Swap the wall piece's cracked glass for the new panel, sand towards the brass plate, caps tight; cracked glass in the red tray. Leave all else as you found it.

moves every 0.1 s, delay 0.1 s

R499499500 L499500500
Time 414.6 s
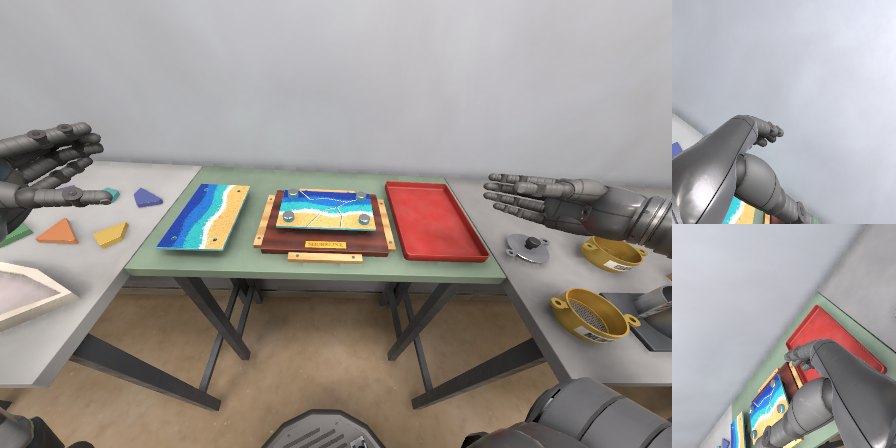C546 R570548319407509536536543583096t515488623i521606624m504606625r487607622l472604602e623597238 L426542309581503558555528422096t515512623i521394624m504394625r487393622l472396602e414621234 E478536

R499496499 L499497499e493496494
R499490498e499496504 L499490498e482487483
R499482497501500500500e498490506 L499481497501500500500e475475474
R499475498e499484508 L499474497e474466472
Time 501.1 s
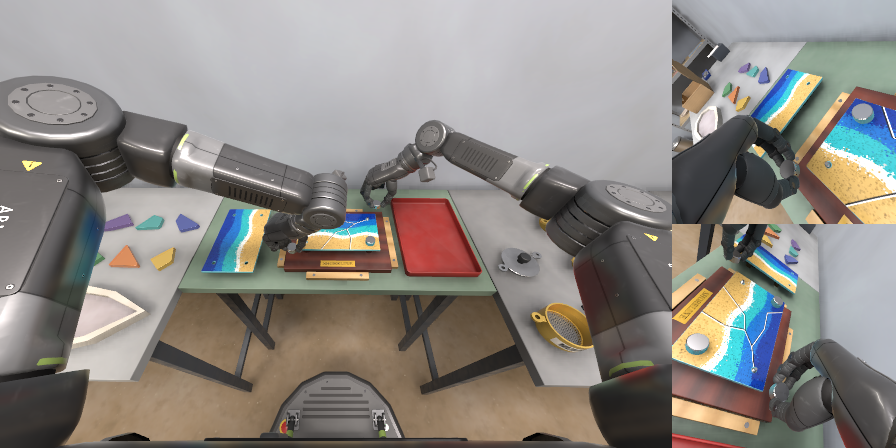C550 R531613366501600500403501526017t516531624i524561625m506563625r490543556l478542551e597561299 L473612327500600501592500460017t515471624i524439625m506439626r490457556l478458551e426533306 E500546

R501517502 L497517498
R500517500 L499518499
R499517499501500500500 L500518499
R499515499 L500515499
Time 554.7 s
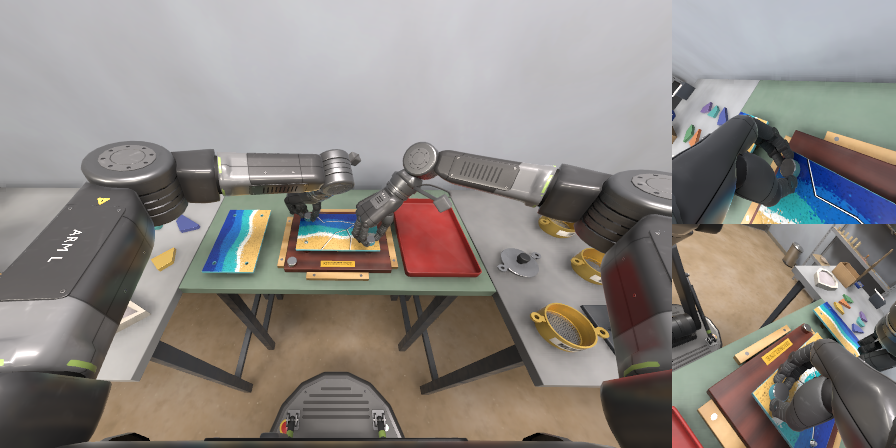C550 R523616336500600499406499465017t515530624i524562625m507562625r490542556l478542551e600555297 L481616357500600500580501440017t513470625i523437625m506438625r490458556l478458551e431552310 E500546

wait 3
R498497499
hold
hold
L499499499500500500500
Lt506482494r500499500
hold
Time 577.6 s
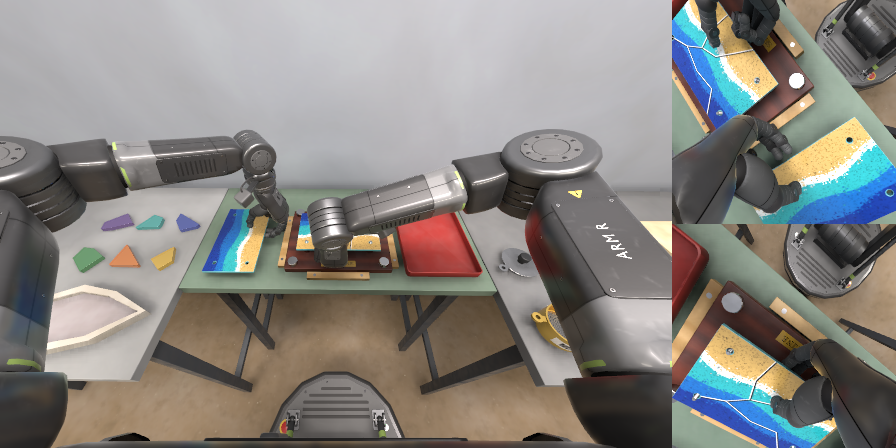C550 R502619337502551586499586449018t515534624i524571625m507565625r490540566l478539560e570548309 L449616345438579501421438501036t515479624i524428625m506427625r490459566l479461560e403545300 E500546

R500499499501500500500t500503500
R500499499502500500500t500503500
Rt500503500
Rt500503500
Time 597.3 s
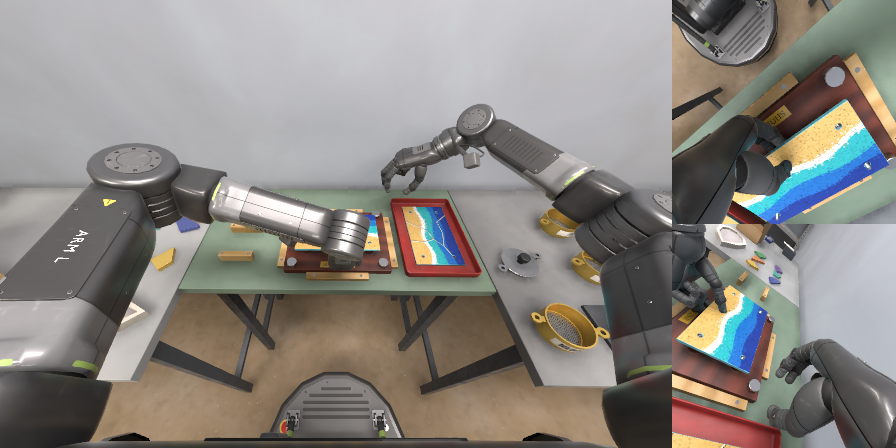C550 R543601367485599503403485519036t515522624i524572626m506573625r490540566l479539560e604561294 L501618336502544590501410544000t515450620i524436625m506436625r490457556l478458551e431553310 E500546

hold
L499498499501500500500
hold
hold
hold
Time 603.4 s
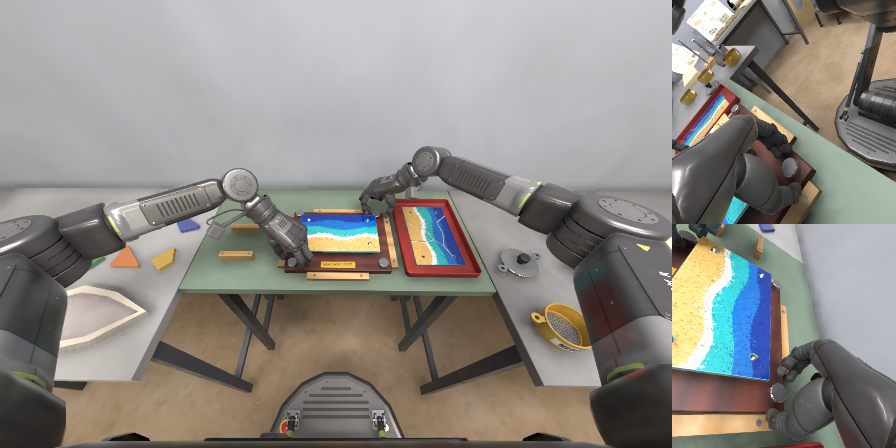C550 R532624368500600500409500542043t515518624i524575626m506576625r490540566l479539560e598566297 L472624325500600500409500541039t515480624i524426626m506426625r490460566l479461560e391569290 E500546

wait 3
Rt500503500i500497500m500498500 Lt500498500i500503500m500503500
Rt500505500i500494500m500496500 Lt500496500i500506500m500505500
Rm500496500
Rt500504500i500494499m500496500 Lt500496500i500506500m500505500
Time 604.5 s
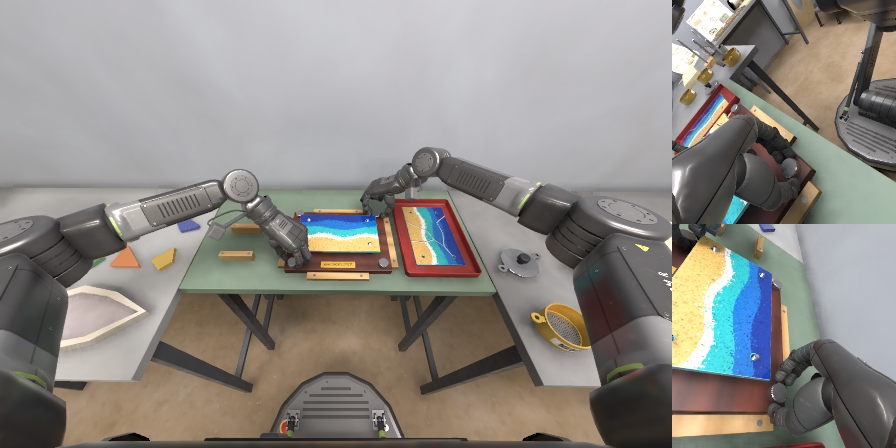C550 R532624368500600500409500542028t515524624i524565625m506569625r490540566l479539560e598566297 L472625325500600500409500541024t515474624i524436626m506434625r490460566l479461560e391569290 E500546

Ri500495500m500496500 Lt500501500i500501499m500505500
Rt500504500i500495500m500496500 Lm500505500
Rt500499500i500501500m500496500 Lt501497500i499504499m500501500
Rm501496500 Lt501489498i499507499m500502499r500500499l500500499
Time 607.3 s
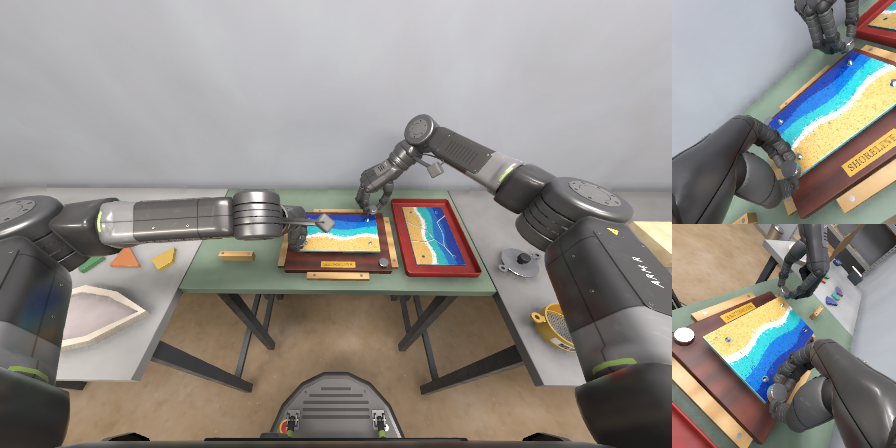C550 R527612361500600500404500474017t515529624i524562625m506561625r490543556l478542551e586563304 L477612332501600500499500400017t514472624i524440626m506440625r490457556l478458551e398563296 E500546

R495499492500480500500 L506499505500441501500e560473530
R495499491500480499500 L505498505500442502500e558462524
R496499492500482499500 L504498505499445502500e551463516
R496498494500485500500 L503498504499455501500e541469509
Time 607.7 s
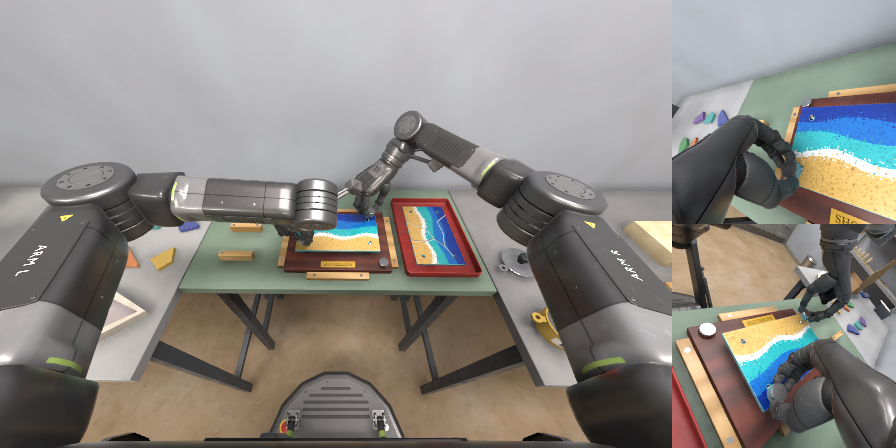C550 R525612358500600500414500448017t515529624i524562625m506561625r490543556l478542551e579562306 L479612334501600500571499429017t514472624i524440626m506440625r490457556l478458551e419556307 E500546

R497499495500489500500 L502499503500467501500e530479505
R497502496 L501502501500481500500e516487502
R499504498500498499500 L500503500
R499502499500499500500 L500502499500498500500i498514495m500505499e505493500
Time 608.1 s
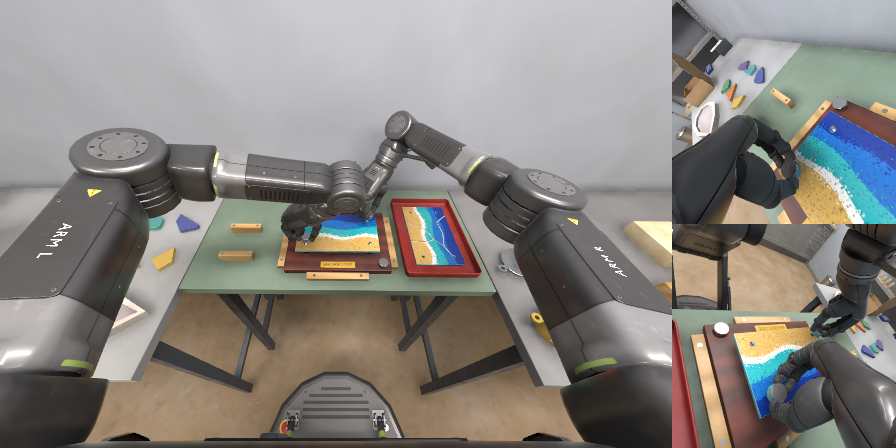C550 R523613356500600500424500435017t515529624i524562625m506561625r490543556l478542551e574562308 L480613336500600500595500470017t514472624i524440626m506440625r490457556l478458551e432547310 E500546

R499502498 Le504494500
hold
R500499499
R500499499
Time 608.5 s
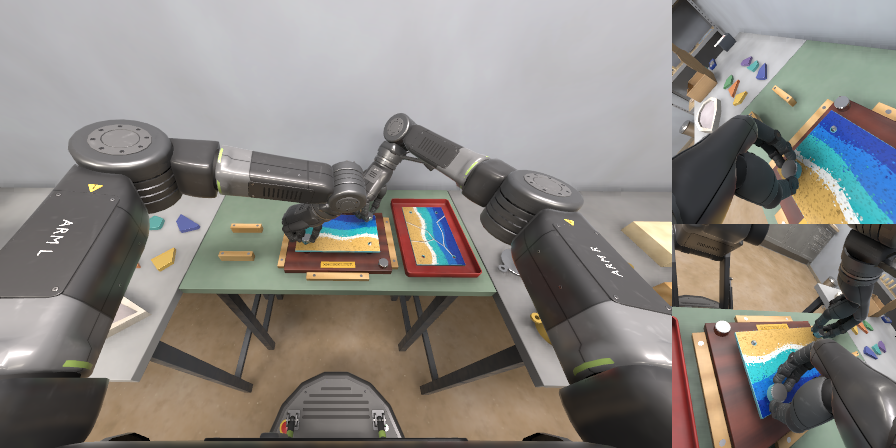C550 R523614356500600500424500435017t515529624i524562625m506561625r490543556l478542551e574562308 L480614336500600500596500472017t514472624i525440626m506440626r490457556l478458551e433545310 E500546

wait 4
R499498498
Li496514494m500506497
hold
hold
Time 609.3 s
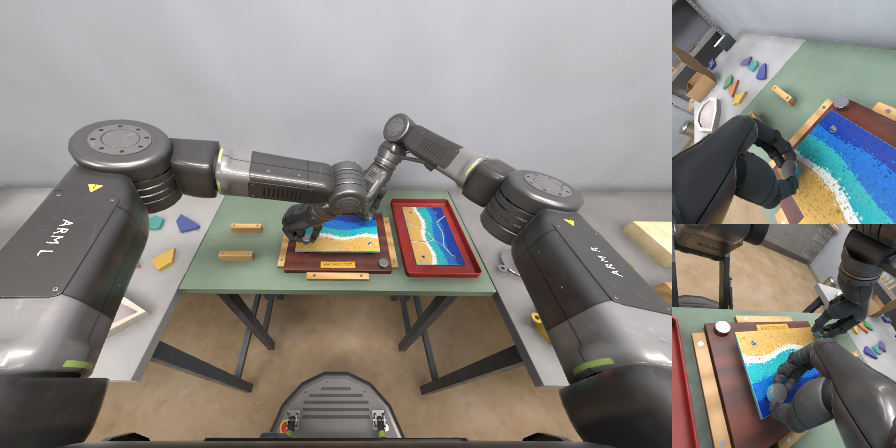C550 R523614356500600500424500435017t515529624i524562625m506561625r490543556l478542551e574563308 L481614336500600500596500472017t514472624i525440626m506440626r490457556l478458551e433545310 E500546

hold
R499499499 L498500499
R499500499
L497500498
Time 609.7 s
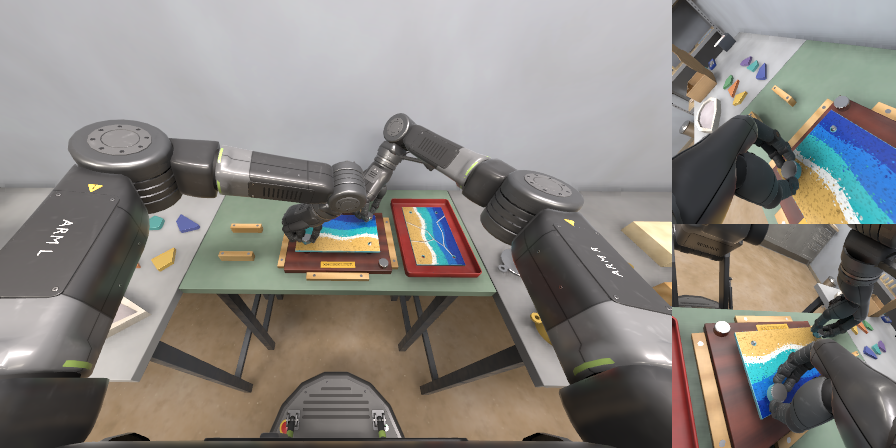C550 R523614356500600500424500435017t515529624i524562625m506561625r490543556l478542551e574562308 L480614336500600500596500472017t514472625i524440626m506441625r490457556l478458551e433545310 E500546

R499500498
R499501498 L498501499
R500503498 L499503499
R500504499 L499505499t504482495m500504498
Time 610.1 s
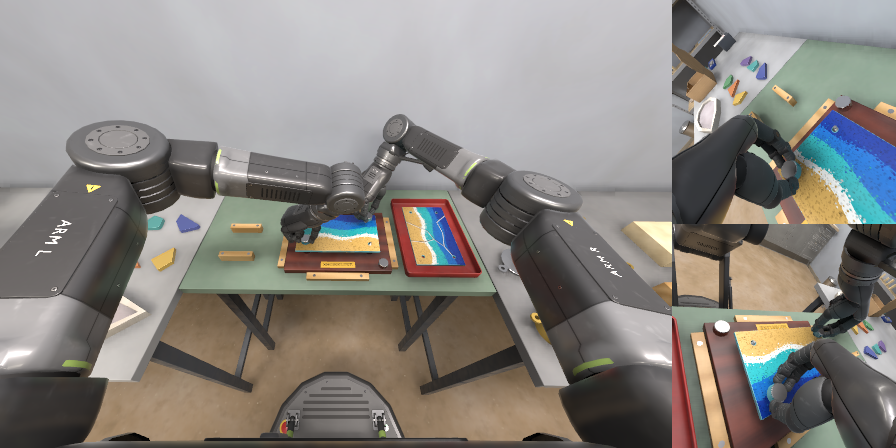C550 R523615356500600500424500435017t515529624i524562625m506561625r490543556l478542551e574563308 L480615336500600500596500472017t514472625i524440626m506441625r490457556l478458551e432545310 E500546

R500504499 L500504499
R499502498500502500500 L499502499500502500500
R499501498500505500500 L499502499500504500500
R500501499500511500500t501517495i498491497m500495498 L499501500500511500500
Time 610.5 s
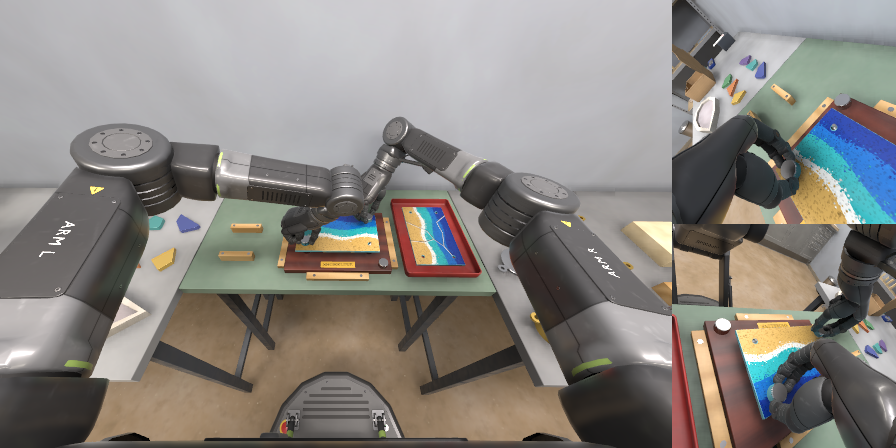C550 R523616356500600500424500435017t514528624i524561625m506560624r490543556l478542551e574564308 L480616336500600500596500471017t514472625i523441626m506441625r490457556l478458551e432546310 E500546

R500501499500517500500 L500500500500517500500e497487498
R500501499500521500500 L500500500500521500500e497479497
R500500499500522500500e524501493 L500500500500522500500
R500500499500522500500t505517495 L500500500500522500500
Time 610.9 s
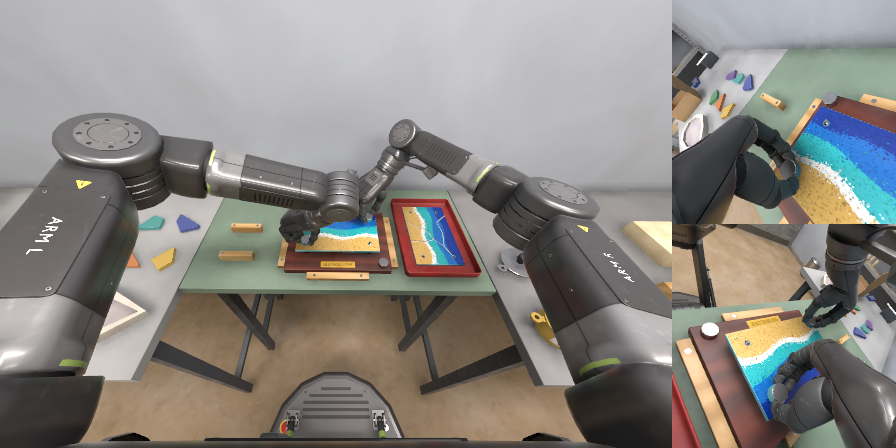C550 R523616356500600500412500452017t512529624i523561625m506560624r490543556l478542551e581564306 L480616336500600500588501453017t515472625i523441625m506441625r490457556l478458551e431541309 E500546

R499497499500522500500 L500498500500522500500
R499496499500520500500 L499497500500520500500
R499494499500517501500 L500495500500518500500
R499495499500511501500 L499495499500511500500
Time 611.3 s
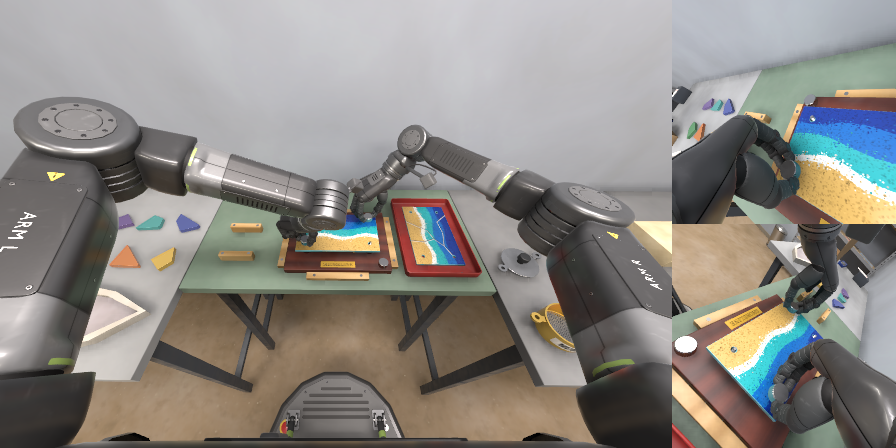C550 R523616356501600500403500475016t513529624i523560625m506560625r490543556l478542551e589564302 L480616336500600500573501432017t515473625i523441625m506441625r490457556l478458551e426538308 E500546

L499496499
hold
hold
R500497498501508500500 L500498499500508499500
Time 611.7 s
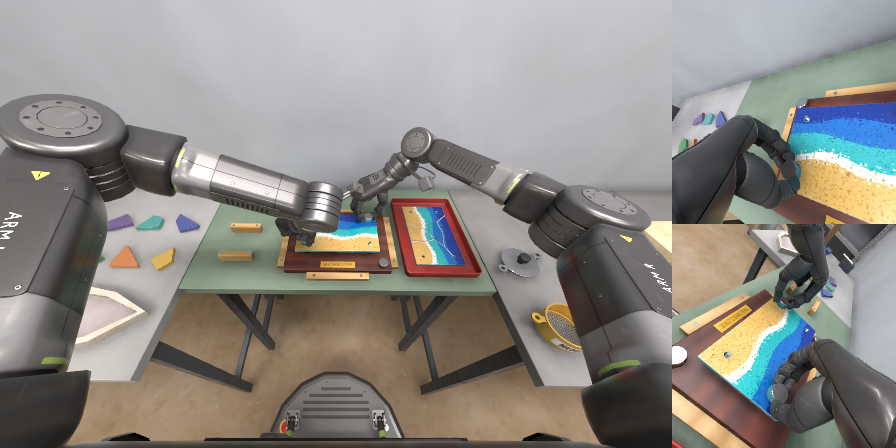C550 R523616356500600500401500488017t513529624i523561625m506560625r490543556l478542551e592564301 L480616336499600500564500423017t515473625i523441625m506441625r490457556l478458551e424537307 E500546

R500498498500517500500 L501499499500516499500
R500499498500521499500 L501499499500521500500t502481494m500503499e487495495
R500499498500522500500e514493493 L501500498500522500500
R500499498500522500500 L501500498500522500500
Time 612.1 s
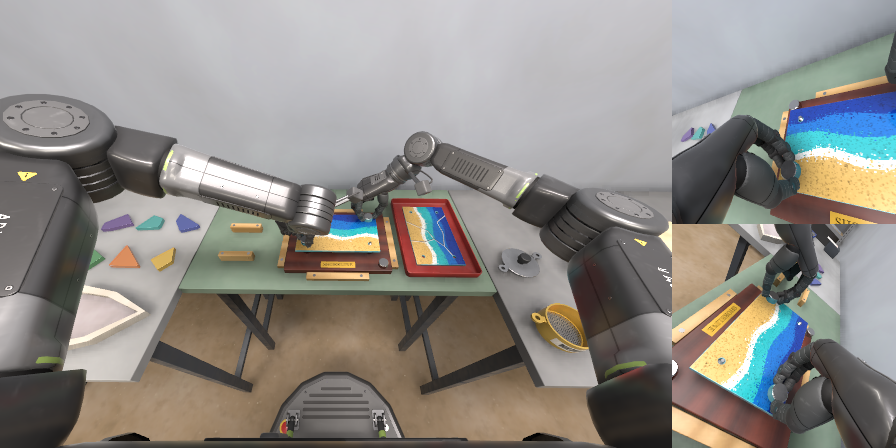C550 R523616356500600500400500506017t513529624i523561625m506560625r490543556l478542551e596564298 L480616336500600500550500413017t515473625i523441625m506440625r490457556l478458551e421536306 E500546

R499498498500523500500 L501499498500523500500
R499499498500528500500t506516496 L501499498500528500500
R500499498500535500500 L501499498500535499500e472498487
R500499497500539500500 L500499498500539499500
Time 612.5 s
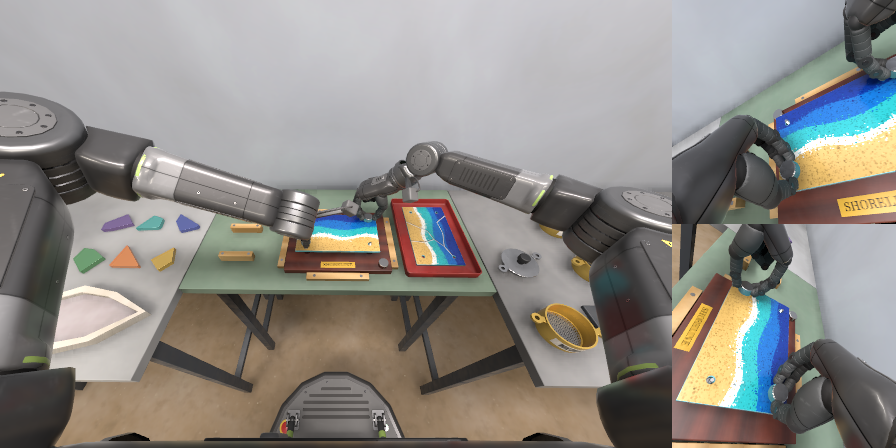C550 R523616356500600500407500537017t513529624i523561625m506560625r490543556l478542551e601561296 L480616336499600500519500402017t513472624i523441625m506440625r490457556l478458551e413535303 E500546

R499499497500540499500e503490499 L500499498500540499500t504482495m500505498
R499499497500540499500 L500499498500540500500e475496484
R499499498500540499500 L500499498500539500500
R499498498501535500500 L499498498500535500500
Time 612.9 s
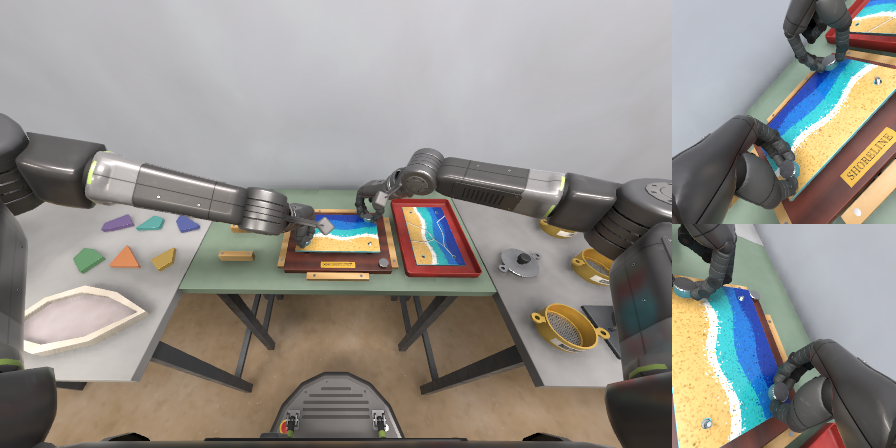C550 R523616356500600499439500579016t514530624i523561625m506561625r490543556l478542551e604556294 L481616336500600500466500406017t513472624i523441625m506440625r490457556l478458551e402534297 E500546

R499499498501530500500 L499499498500530499500e497487493
R499499498500527499500 L500499498500527499500e507477496
R499499498500526499500 L500499497500526500500
R498498498500525499500 L499498498500524500500e512482500
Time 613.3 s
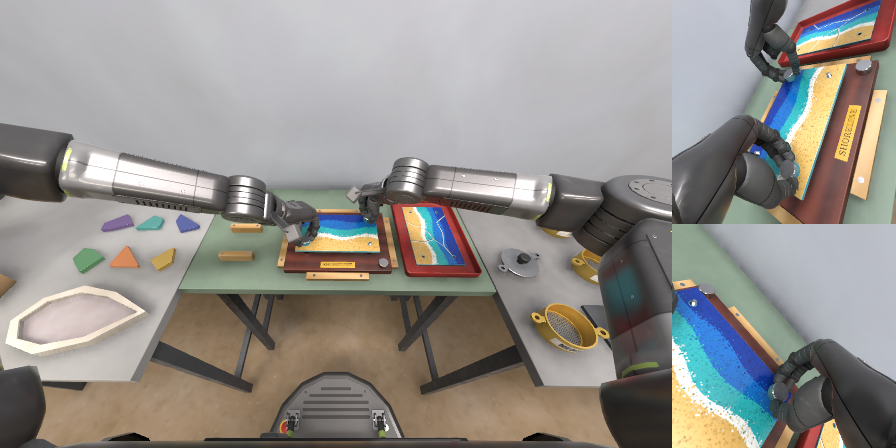C550 R523616356499600500478500597016t514530624i523562625m506561625r490543556l478542551e600557297 L481616336500600500430500429017t514472624i523440625m506440625r490457556l478458551e400528293 E500546

R499498498500523499500 L499498499500522500500e499505501
R498498498500522499500i498489496 L500499499500521500500
R498499499500521499500 L499499499500521500500e480540501
R498499499500521499500 L499498499500521500500e482544501
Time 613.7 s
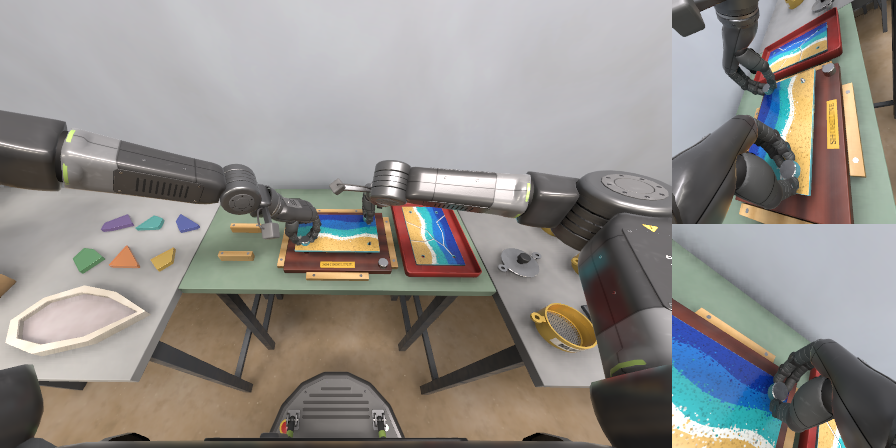C550 R523616356500600500509500600016t515530624i523562625m506561625r490543556l478542551e594557300 L480616336500600500412500453017t514472624i523440625m506440625r490457556l478458551e400528293 E500546

R498498499500521499500e488503506 L499498499500521500500e487542501
R499498499500529499500e475502511 L500499499500529500500e494547503
R499498499500540499500 L499499499500541500500e506548510
R498498499500543499500 L499499499500544499500
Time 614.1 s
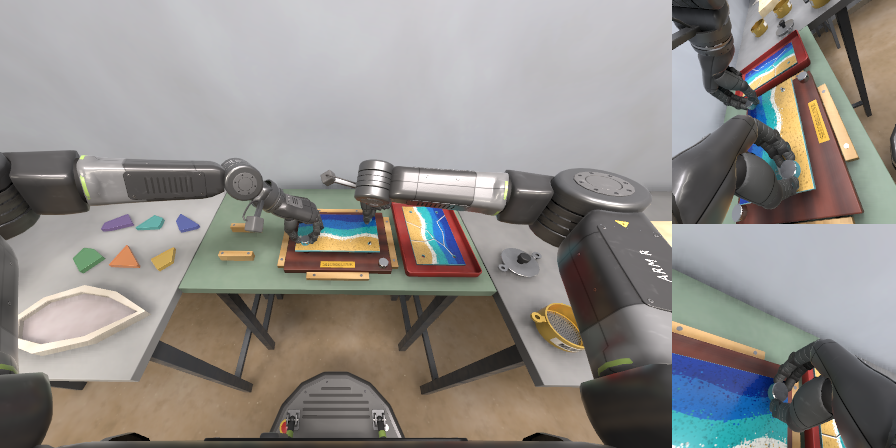C550 R523616356499600500540500592017t515530624i523562625m506561625r490543556l478542551e587559304 L481616336499600500401499483017t515472624i523440626m506440625r490457556l478458551e394545294 E500546

R499498499500536499500 L499498499501536499500
R499498499500525499500e478498506 L500498499501524500500
R500498498500516499500e483492505 L500498499501515500500
R500498499500509499500 L500498499500509501500
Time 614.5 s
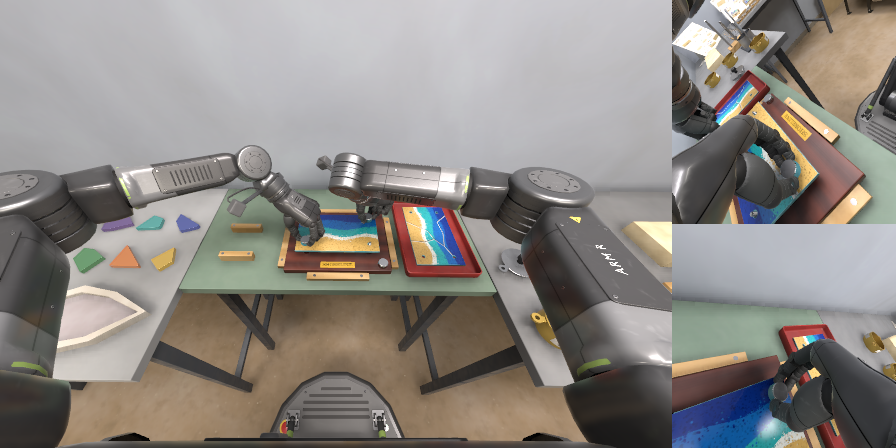C550 R523616356500600500577500563016t515530624i523562625m506561625r490543556l478542551e576560307 L481616336500600500405500531017t515472624i523440626m506440625r490457556l478458551e400555298 E500546

hold
hold
hold
R499498499500499500500t501509498i499494498m500497499 L500498500500499500500t501490498i499508498m500503499
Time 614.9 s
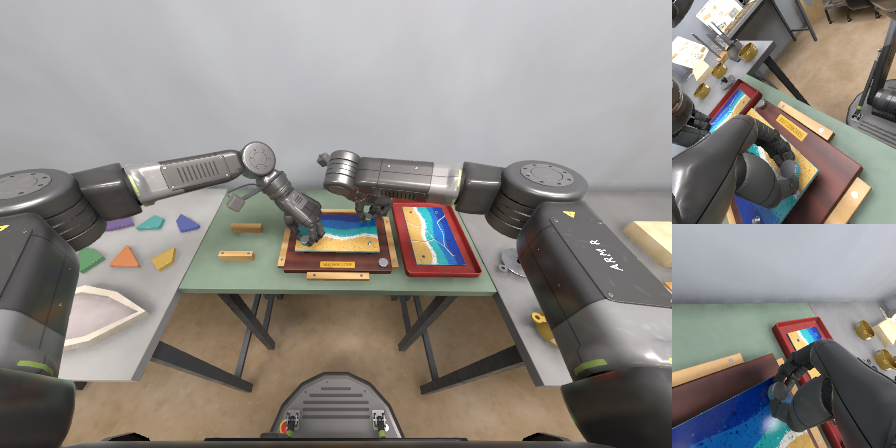C550 R523616356500600500582500557016t515530624i523562625m506561625r490543556l478542551e573559308 L480616336500600500408500538017t515472624i523440626m506440625r490457556l478458551e402555299 E500546

R499498499500496500500t500501500i500499500m500499500 L499498500500496500500t500499500i500501500m500501500
R499498499500489500500t500499500i500501500m500501500 L499498500501489500500t500501500i500499500m500499500
R499498499500481500500t501498500i500501500m500501500e514493497 L499498500501481500500t500502500i499499500m500498500
R499498499500469500500t501498500i500502500m500502500 L499499500500469500500i499498499m500498499e481488487
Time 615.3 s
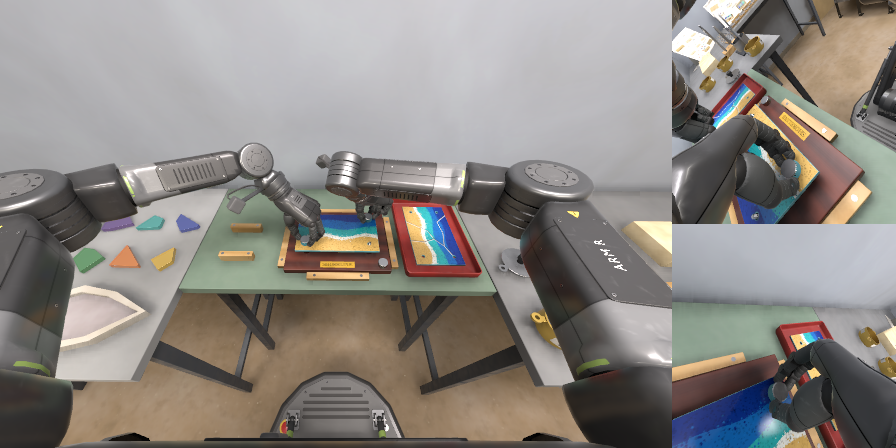C550 R523616356500600500576500565020t514528624i523564626m506562626r490543556l478542551e574558308 L480616336500600500404500529020t514473625i524438626m506438626r490457556l478458551e400555299 E500546

R500498499500459500500t500497500i500502500m500502500 L499499499500459500500t500503499i499498499m500498499e483475487
R501499499500458500500t500496500i500505500m500506499r500499502l500499501 L500499499500458500500t500505500i500492499m500492500r500501502l500501501
R501499499500464501500m501507499r500498506l500498505 L501498498501464499500t500503500m500493500r500502506l501502505
R501500499500468501500r500499504l500499504 L501499498500468499500t501501500r500501504l500502503e500471495
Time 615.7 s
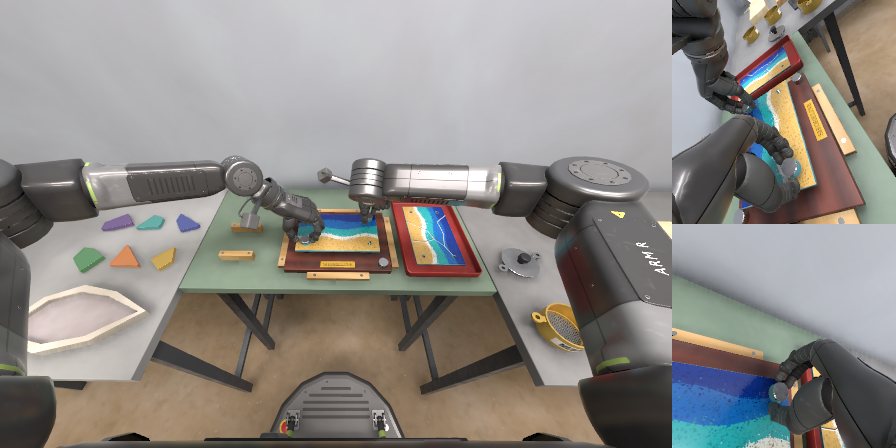C550 R523615356501600500535500594027t515525624i523568626m506567625r490542557l478541551e586555305 L480616337499600500402499479029t514477624i523432625m506433625r490458557l478459551e394547294 E500546

R501499499500470501500m501502500r500497504l501498504 L501499499500470500500i500499500r500503504l501502506e508465499
R501499499500471501500r500498504l501499504 L500499499500471500500i500501500r500502504
R501499499500472501500l501499504e520497489 L500499498500471500500t500499500
R501499499500471500500m500499500 L501499498500471500500l500500502
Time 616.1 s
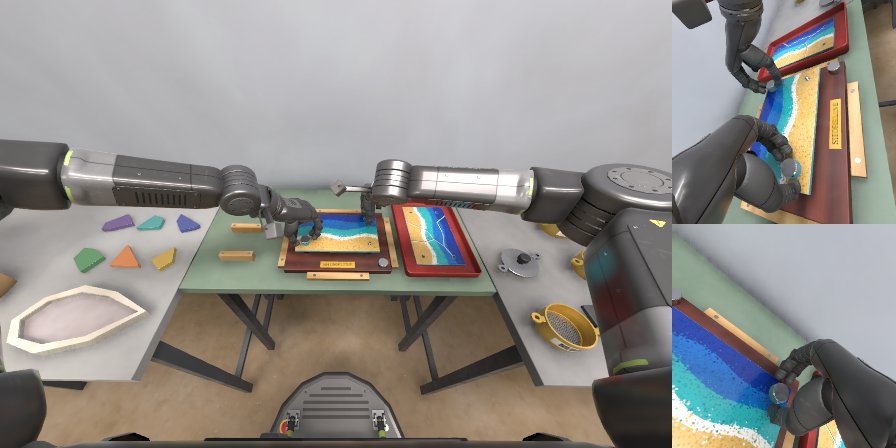C550 R523616356500600500495500600031t515524624i523570626m507571625r490539563l479539557e595555300 L480616336500600500418500442032t515477624i523429625m506430625r490461563l479461558e395535293 E500546

R500498499501471500500r500500502 L501499499500470500500r500500502
R500499499500467501500r500501501l500500501e514493491 L500499500500466500500l500500501
R500499499500463501500r500501501 L500499500500462500500r500499501
R501498500500461500500r500501501 L501498500501460500500r500499501e520505515
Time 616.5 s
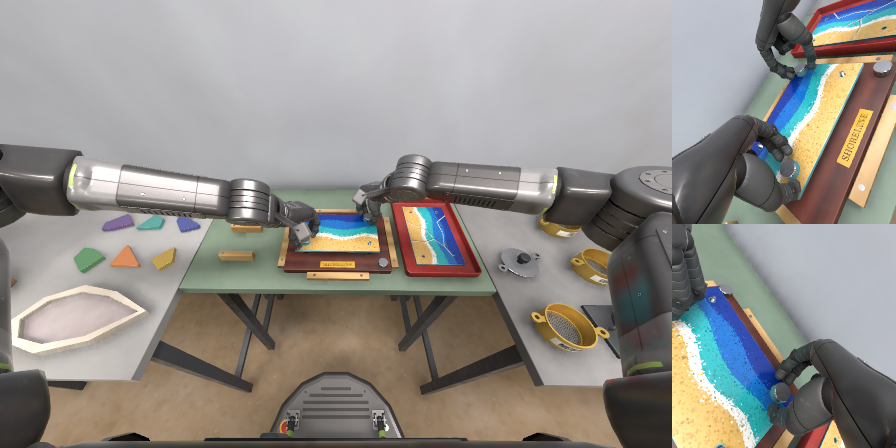C550 R523616356500600500454501589031t515524624i523570626m507570625r490540565l479539559e601553297 L480616336500600500450499413032t515476624i523430625m506430625r490461565l479461559e397537294 E500546

R501498500500461500500 L501498499501461500500
R501498500500461501500 L500499499500461500500
R500499499500461501500e496526503 L500500499500461500500e532503517
R499499499501458501500e488539506 L500500499500458500500
